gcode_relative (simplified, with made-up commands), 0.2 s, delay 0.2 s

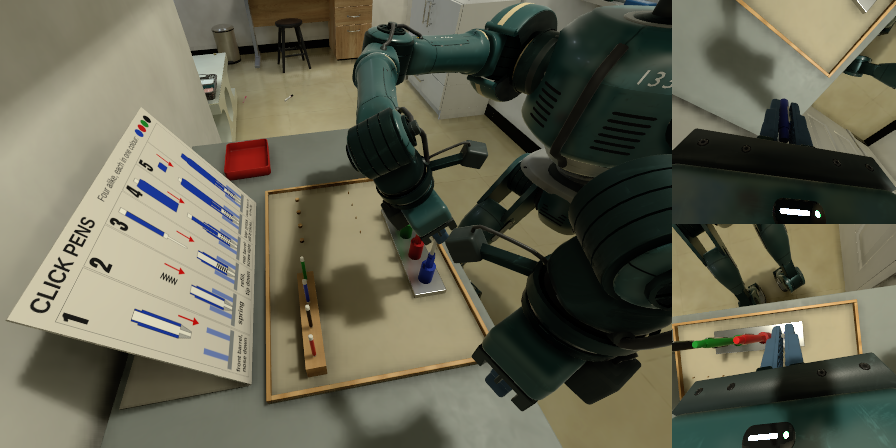R 440 8 144, -50 15 -85, 29 96 -1, 5. L 547 203 175, 0 0 -100, -100 0 0, 13. Base. Camera 737 210 503, -34 -61 -72, -85 52 -3

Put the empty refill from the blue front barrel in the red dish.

T1 G91 G1 X23.3 Y-31.1 Z15.0 A-3.6 B-4.0 C-3.2 S5.9
T2 G91 G1 X0.0 Y0.0 Z0.0 A0.0 B0.0 C0.0 S8.7
